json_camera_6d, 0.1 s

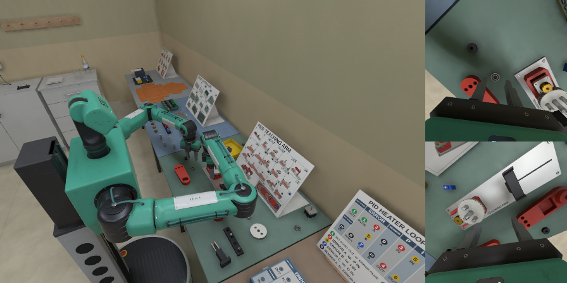R -4 153 1176, 4 81 58, 5 58 -81, 70. L -120 96 1321, 5 81 58, 93 17 -32, 41. Base. Camera 1713, -4 -81 -58
{"right": {"position": [-0.004, 0.153, 1.176], "rotation": [0.998, -0.062, 0.016, 0.049, 0.583, -0.811], "gripper": 0.070}, "left": {"position": [-0.120, 0.096, 1.321], "rotation": [0.356, -0.555, 0.751, 0.933, 0.172, -0.315], "gripper": 0.041}, "base": [0.000, 0.000, 0.000]}

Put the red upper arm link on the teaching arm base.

{"right": {"position": [-0.008, 0.170, 1.156], "rotation": [0.991, 0.040, -0.125, -0.125, 0.584, -0.802], "gripper": 0.072}, "left": {"position": [-0.123, 0.121, 1.323], "rotation": [0.356, -0.554, 0.753, 0.933, 0.172, -0.315], "gripper": 0.041}, "base": [0.000, 0.000, 0.000]}
